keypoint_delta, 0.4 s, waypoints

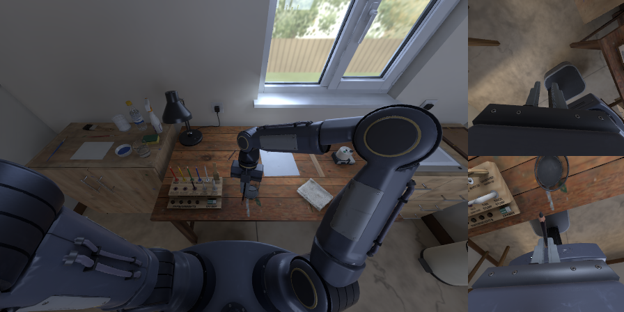R 42 555 294, -5 96 -27, 98 0 -20, 7. L -473 497 -23, 0 100 0, 64 0 77, 23. Base. Head 0 50. Camera 781, 0 77 64, 100 0 0

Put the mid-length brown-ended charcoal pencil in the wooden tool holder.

R421440455518509546505509551 L500500499 B500500500
